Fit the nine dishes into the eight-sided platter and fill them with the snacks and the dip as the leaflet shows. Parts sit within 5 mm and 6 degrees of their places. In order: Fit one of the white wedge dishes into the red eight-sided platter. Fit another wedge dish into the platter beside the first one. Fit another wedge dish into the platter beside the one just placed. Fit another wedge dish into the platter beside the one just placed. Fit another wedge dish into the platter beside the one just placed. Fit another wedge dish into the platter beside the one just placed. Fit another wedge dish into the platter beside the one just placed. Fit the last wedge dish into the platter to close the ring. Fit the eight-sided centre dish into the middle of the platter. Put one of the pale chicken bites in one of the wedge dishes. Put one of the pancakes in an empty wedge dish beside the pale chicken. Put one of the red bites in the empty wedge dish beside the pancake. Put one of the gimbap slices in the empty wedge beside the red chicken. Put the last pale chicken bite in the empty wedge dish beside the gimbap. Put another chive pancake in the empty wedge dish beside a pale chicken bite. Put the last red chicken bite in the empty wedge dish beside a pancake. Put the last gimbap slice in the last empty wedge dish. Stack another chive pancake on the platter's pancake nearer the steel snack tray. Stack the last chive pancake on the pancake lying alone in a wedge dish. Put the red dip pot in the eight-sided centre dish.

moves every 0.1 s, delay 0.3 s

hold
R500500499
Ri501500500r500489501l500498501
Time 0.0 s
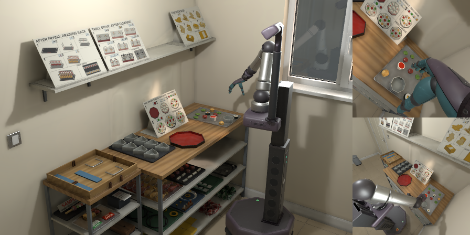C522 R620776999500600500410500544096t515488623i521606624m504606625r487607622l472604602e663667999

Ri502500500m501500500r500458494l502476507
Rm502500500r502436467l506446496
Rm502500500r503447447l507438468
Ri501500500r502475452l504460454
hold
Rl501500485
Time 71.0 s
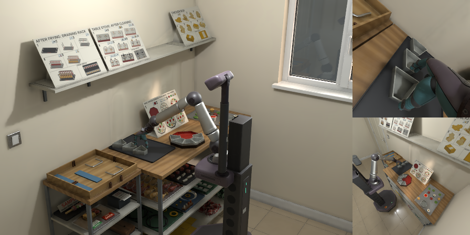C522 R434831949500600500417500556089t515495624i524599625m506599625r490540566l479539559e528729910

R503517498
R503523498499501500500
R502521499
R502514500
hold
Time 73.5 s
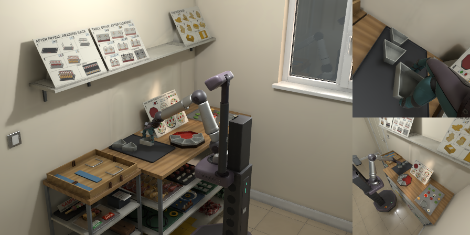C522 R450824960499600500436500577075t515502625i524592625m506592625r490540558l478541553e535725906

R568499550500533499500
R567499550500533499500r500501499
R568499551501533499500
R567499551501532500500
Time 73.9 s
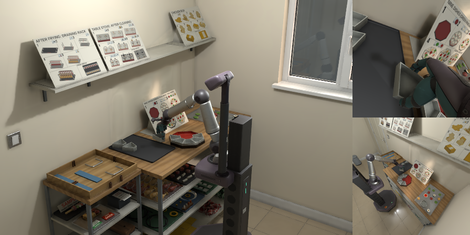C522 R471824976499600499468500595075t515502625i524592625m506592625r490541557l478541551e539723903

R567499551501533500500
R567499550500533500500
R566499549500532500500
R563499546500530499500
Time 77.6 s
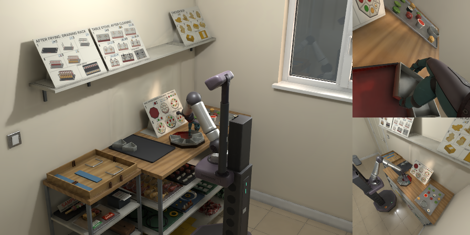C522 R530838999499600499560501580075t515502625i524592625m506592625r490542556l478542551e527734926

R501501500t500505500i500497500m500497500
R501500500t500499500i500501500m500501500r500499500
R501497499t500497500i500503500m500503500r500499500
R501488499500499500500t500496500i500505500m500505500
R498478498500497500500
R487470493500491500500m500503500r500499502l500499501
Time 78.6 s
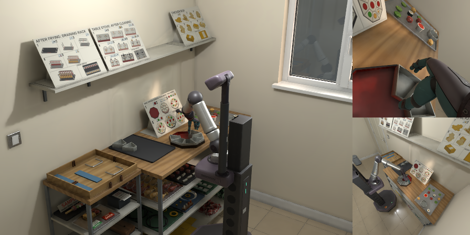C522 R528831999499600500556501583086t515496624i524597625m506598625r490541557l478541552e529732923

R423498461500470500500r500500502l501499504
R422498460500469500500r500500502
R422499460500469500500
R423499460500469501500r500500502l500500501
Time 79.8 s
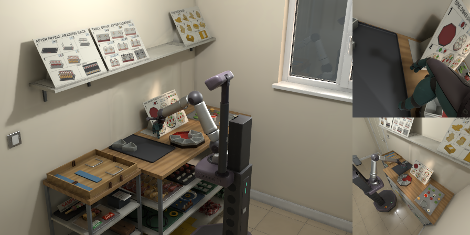C522 R457827985500600500462500592088t515495624i524598625m506598625r491540565l479539560e529728911

R433499466500473501500
R441501470500477501500
R451503476500481501500
R464507482500486501500
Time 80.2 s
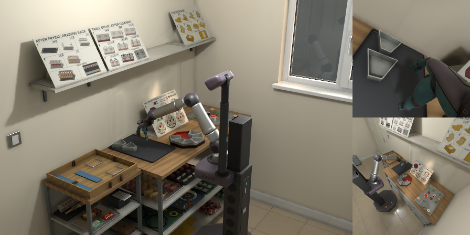C522 R432826972500600500433500574088t515495624i524598625m506598625r491540565l479539560e523733916

R475510487500490501500
R487508493
R494505496
hold
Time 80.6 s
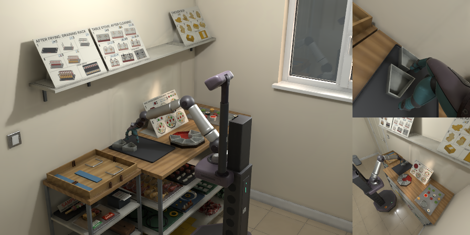C522 R416828964500600500419500559088t515495624i524598625m506598625r491540565l479539560e517739921

hold
hold
hold
hold
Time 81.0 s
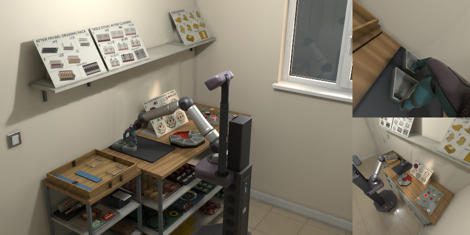C522 R413830963500600500417500556088t515495624i524598625m506598625r491540565l479539560e514742922

R502499501
R503499501
hold
R502499501
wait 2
R502509500
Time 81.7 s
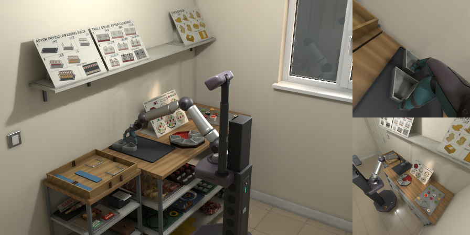C522 R414830963500600500417500556088t515495624i524598625m506598625r491540565l479539560e515742922

R503518499499500500500
R503524499
R503522500
R502514500500500500500
hold
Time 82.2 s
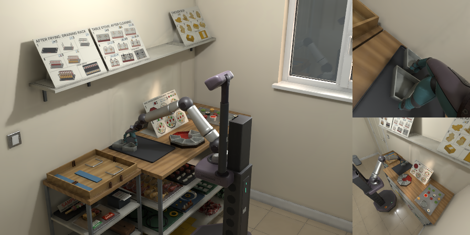C522 R414833963500600500417500556088t515495624i524598625m506598625r491540565l479539560e514742923

hold
R501500500
hold
hold
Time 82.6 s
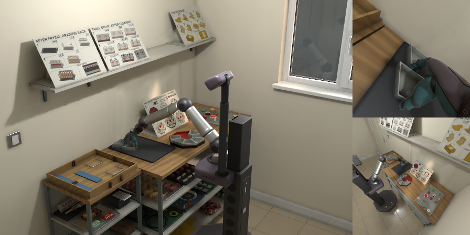C522 R414838963500600499417500556088t515495624i524598625m506598625r491540565l479539560e512744923

Rt500512500i500488500m500488500
hold
Rt500511500i500489500m500488500
Rt500504501i500501500m500501500
Rt501514502i499498501m500497500r499501498l500500498
Rt501523501i499494501m500493499r500500497
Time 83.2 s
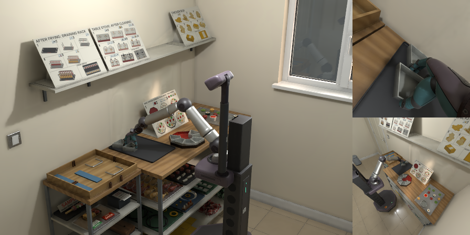C522 R414838963500600499417500556077t515499624i524591625m506591625r491540565l479539560e512744923

R502494500t501523500i499490501m500490499l501500497
R501484500i499489501m500489499r500500497l501501497
R504471502500501500500m500488499r500500497
R510459504500503500500l500500498
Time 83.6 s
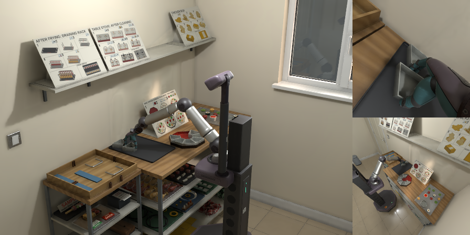C522 R414838963500600499417500556076t515502625i524593626m506593625r490540563l479539558e512744923

R525458510500506500500r500500497l500500498
R546468518500510500500
R563481525500514500500r500501497l500501498
R574492529500516500500
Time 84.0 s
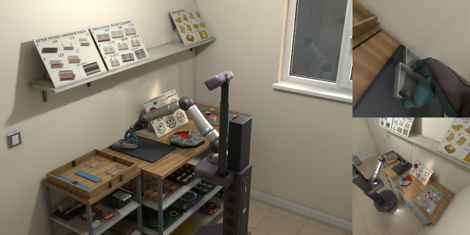C522 R416829964500600499418500558075t515502625i523593626m507592625r490540560l479540555e515741922

R577497531500517500500t500520499i500489500l500501498
R578499531500517499500
R578499532500517499500r499501499l500501498e534482492
R578499533500517499500
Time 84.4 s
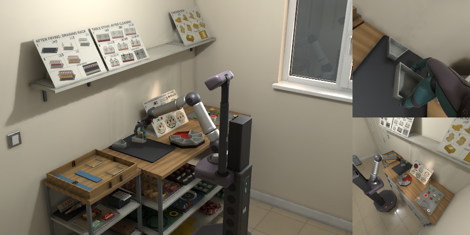C522 R435823971500600500428500569075t515502625i523593626m507592625r491541557l479541553e526732918

R577499535500517500500
R575499538500517500500t501522500i499491501m499490499r500502499
R572499541500517500500
R570499545500517499500
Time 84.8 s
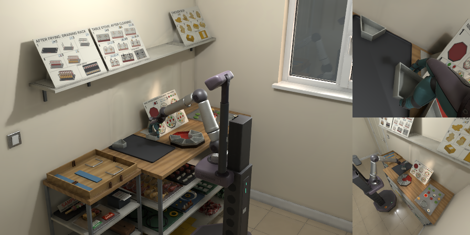C522 R460823982500600500442500582075t515501625i524592626m507592625r490542556l478542551e537726915

R568499549500517499500
R565498552500517500500
R561499552500516500500
R556499550500515500500
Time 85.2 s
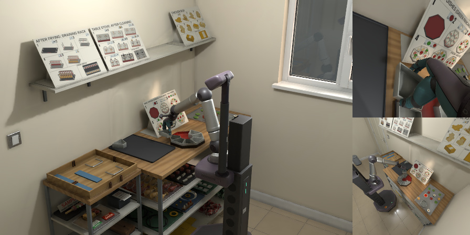C522 R483823995500600500459500591075t515502625i524592626m506592625r490543556l478542551e544723915

R549501545501514499500
R542503538501512499500
R533506530501509500500
R525510521500506500500
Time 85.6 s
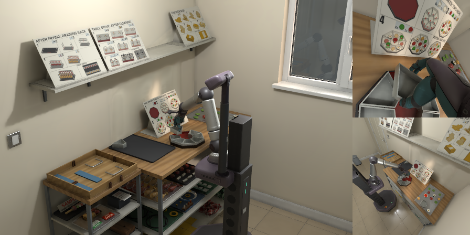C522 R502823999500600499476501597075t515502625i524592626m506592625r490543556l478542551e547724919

R515511513500504500500
hold
R503503502
hold
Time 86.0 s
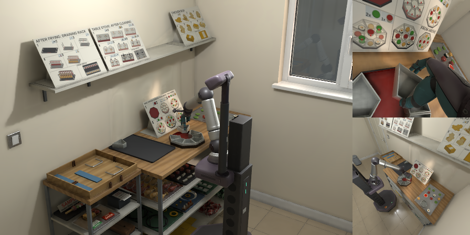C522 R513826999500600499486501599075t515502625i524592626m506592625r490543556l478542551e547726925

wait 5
R500499499
hold
hold
R500499501
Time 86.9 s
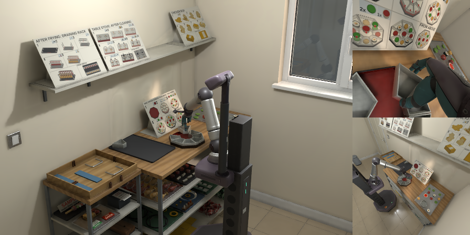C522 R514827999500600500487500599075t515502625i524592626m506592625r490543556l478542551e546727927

R500500502499501501500
R500502502
R500507501
R500514500
R501520500
R501521500
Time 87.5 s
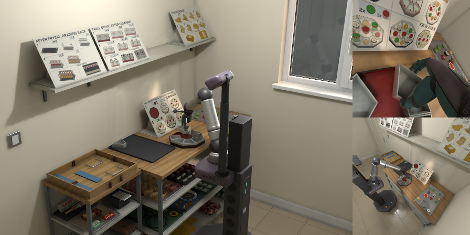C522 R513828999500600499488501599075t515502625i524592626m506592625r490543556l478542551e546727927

R502518501
R502512503t500521500
R503506505
R503503505
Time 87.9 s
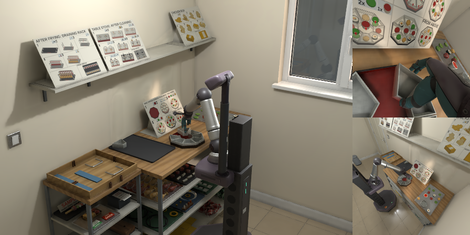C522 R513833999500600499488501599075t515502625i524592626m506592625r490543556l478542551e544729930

R503502505
R502502503
R502503502
hold
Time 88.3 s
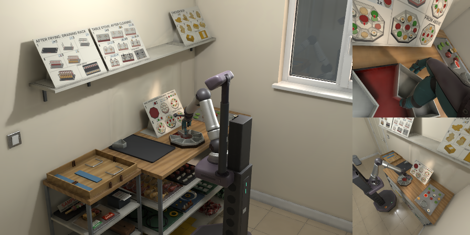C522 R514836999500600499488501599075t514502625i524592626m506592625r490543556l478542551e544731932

hold
hold
R501503500t501512501i500496500m500496500
Rt499500500i500499500m500499500
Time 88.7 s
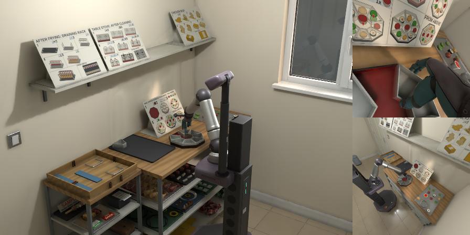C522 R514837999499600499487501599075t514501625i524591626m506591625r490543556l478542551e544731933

Rt500498500i500502500m500502500
R501500500t500496500i500505500m500505500
R501490499
R500479498500499500500i500502500m500503500
R491471489500496500500t500501500i500501500m500504500r500498502l500499502
R480469479500493500500t501500500i500502500m500503500r500499504l500499503
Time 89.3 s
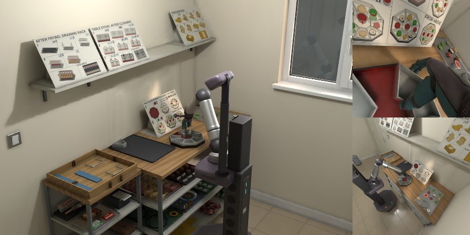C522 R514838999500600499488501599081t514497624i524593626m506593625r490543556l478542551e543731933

R464477464500489500500r500498507l501498506
R452486453500487500500l501499504
R445494445500486500500i500501500r500499503
R441497443500486500500r500500502l500500502e493493476
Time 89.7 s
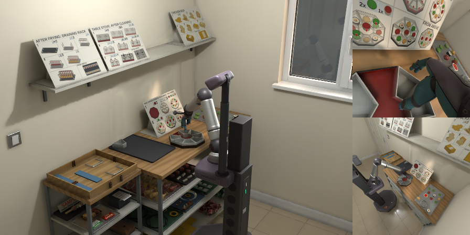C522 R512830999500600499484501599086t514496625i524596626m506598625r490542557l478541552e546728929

R440499443500485500500r500500502
R438499445500485500500
R434500450500485500500r500500502l500500502
R430499456500485501500
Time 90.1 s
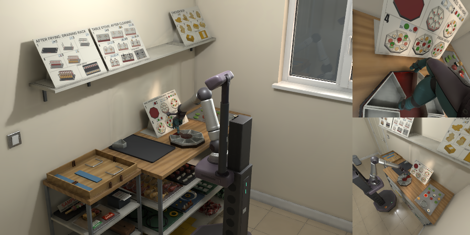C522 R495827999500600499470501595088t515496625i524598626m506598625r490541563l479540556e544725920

R426499464500485501500r500499501
R423500471500485501500r500499501l501499501
R420499478500485500500
R419500484500485500500
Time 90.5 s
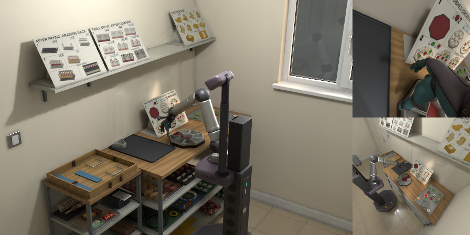C522 R474827991500600499454501589088t515495625i524598626m506598625r490541565l478540559e540725916

R418499487500485501500
R418499489500485501500
R419499489501485501500
R420499490501485501500
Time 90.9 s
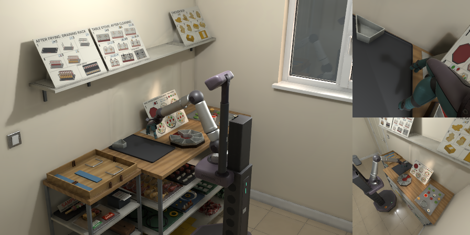C522 R448827983501600499440501580088t515495625i524598626m506598625r490540566l479539560e529730919

R425499490501486501500
R431499491500488501500
R441501493500489501500
R450503494500491501500
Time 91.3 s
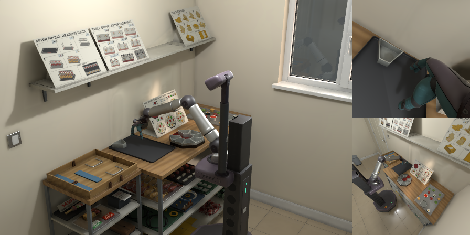C522 R421827980501600500427501569088t515495625i524598626m506598625r490540566l479539560e516742926

R463507496500493501500
R475510497
R487508498500498501500
hold
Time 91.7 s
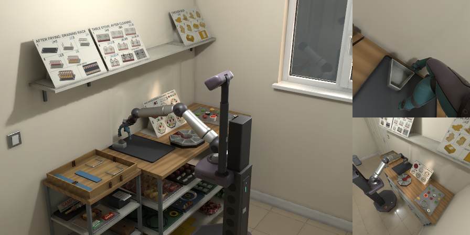C522 R400827977501600500419501559088t515495625i524598626m506598625r490540566l479539560e504757930

R499501500
hold
hold
hold
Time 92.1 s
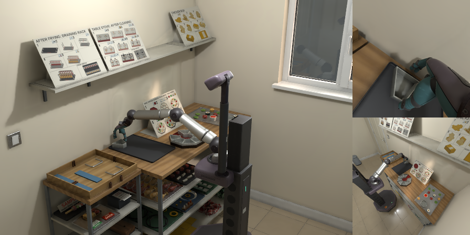C522 R393830976500600500417500556088t515495625i524598626m506598625r490540566l479539560e499765931

hold
hold
R502498501
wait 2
R503509502
R504518503
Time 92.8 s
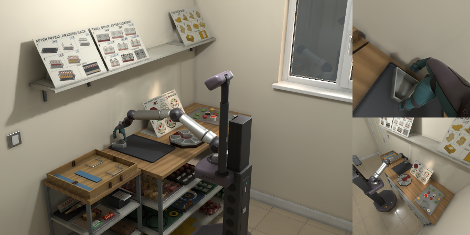C522 R393830977500600500417500556088t515495625i524598626m506598625r490540566l479539560e499765931

R504524503
R503522502
R502514500
hold
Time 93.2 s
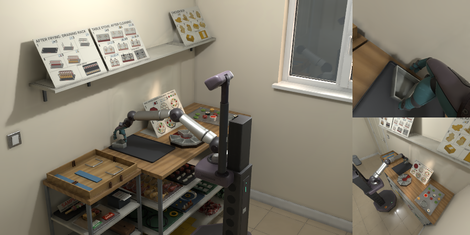C522 R393833977500600500417500556088t515495625i524598626m506598625r490540566l479539560e499766931

hold
hold
hold
Rt500511500i500490500m500488501
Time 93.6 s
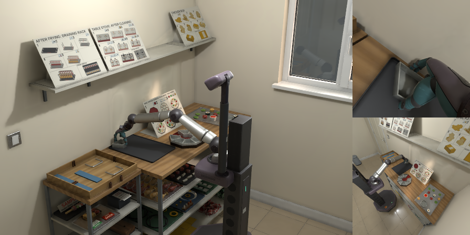C522 R394838977500600500417500556088t515495625i524598626m506598625r490540566l479539560e499767932

hold
Rt500511500i500491499m500488500
Rt500503501i500503500m500500499
Rt501513501i499500500m500497499r500501498l500501498
Rt501522501i499495501m500493499r500500497l500500497
R501493501t501522500i499491501m500489499l501500497
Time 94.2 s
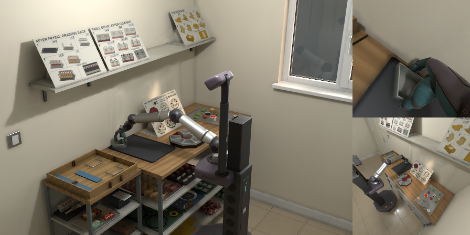C522 R394838977500600500417500556077t515499624i524591626m506591626r490540566l479539560e499767932

R501484501t500521499i499489501m500487499r500500497l501500497
R505471501r500500497
R512459501500501501500l500500498
R528458503r500500497l500500498
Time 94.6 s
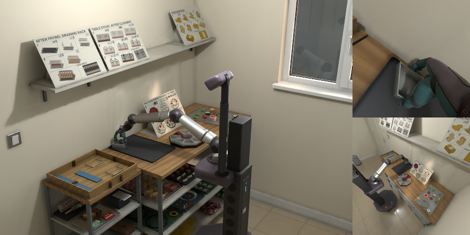C522 R394838977500600500417500556075t516503625i524594626m506593625r490540564l479539557e499767932

R549468505500501500500e540450502
R569481508500501500500i500490501r500501497l500501498
R580492508
R584496508500501500500
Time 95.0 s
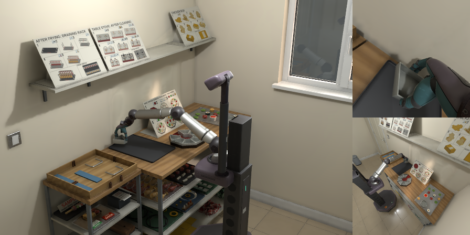C522 R396828978499600500417500556075t515502625i523593626m506592625r490540561l479539555e502761931

R585499508r499501498l500501498
R585500509499502499500
R585500509
R584500510
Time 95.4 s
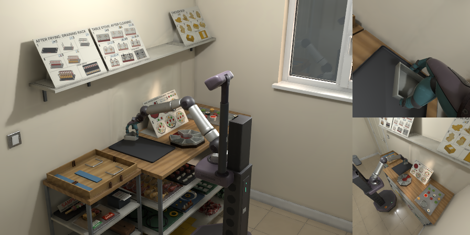C522 R419823980499600501418499557075t515502625i524593626m506592625r490541558l479540553e520742931

R584499513500501500500t500522500r500502499l500501500
R582499519500502500500
R579499527
R574500537
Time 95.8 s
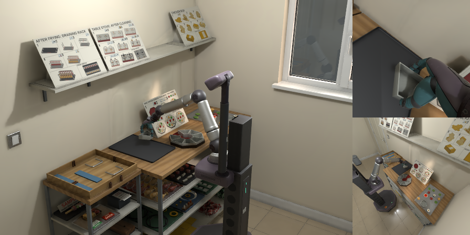C522 R446823983499600500419500558075t515502625i524592626m506592625r490541556l478541551e538731929

R568500546499501499500
R561500551
R553499553500501500500
R545500549500501500500e529514526
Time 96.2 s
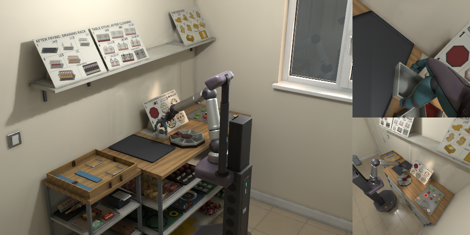C522 R472823991499600500420499560075t514502625i524592626m506592625r490543556l478542551e555726929

R537502544
R529506534500501500500t502522499
R521511525
R513511514
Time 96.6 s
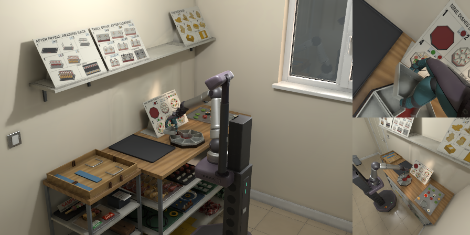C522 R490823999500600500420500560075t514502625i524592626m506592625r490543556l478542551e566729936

R507508507
R503503502
hold
hold
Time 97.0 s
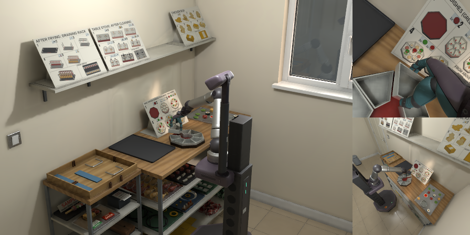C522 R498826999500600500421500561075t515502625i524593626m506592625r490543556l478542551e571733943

hold
hold
hold
R499499498
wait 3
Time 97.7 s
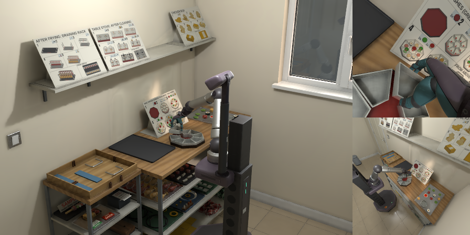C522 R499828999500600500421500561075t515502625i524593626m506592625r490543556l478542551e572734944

hold
R500503500
R500508501499500501500
R501512500
R503511498
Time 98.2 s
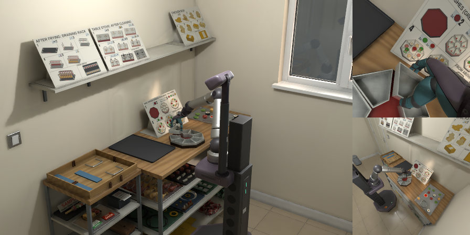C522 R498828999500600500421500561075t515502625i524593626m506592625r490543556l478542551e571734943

R505508496
R506504495
R506501495
R505500496
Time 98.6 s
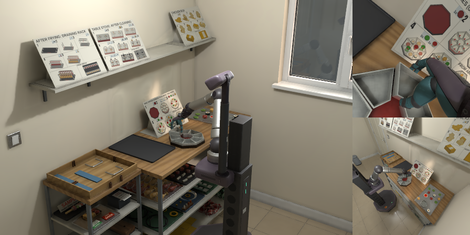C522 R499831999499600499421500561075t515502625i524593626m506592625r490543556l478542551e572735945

R503501497
R502502498
R501505499
R501509499
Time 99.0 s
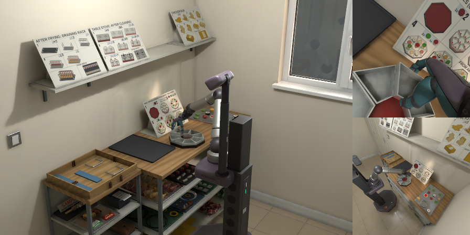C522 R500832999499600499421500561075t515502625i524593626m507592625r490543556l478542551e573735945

R500511499
R499510499
R499507500
R499505500i500491500m499487499
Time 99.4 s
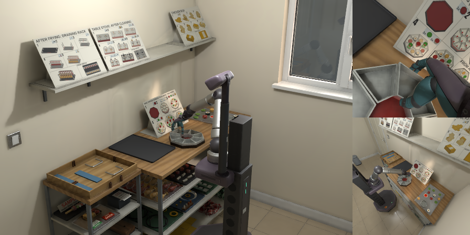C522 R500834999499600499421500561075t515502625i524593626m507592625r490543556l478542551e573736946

R500503500
R500502499500500500500
R500501499
hold
